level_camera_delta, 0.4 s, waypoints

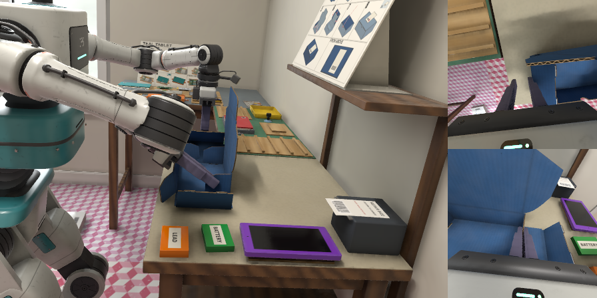R 7 386 877, 82 57 4, 5 0 -100, 3. L -32 353 1153, 0 100 0, 7 0 -100, 32. Base. Camera 424, 3 32 95, 100 -9 0

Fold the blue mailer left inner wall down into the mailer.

R498503504500498502502 L502479476500500500523
